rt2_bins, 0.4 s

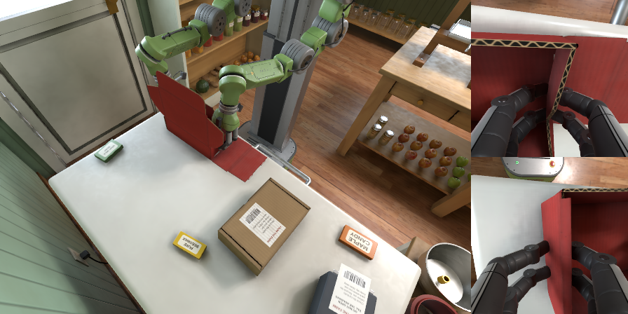R 555 -113 923, -7 27 -96, 5 96 27, 3, tips 18 -5 143, 18 13 144, -18 14 143, -18 -5 141. L 564 109 914, 20 1 -98, 0 100 1, 0, tips 18 5 145, 18 -7 146, -18 -5 144, -18 6 144. Base. Camera 1011 469 1623, -49 -32 -81, -61 79 5

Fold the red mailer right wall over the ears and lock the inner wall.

0 128 128 127 149 132 128 255 128 127 129 128 127 127 128 128 128 128 127 129 128 128 128 128 128 128 255 128 128 128 128 128 128 128 128 128 128 128 128 128 128 128
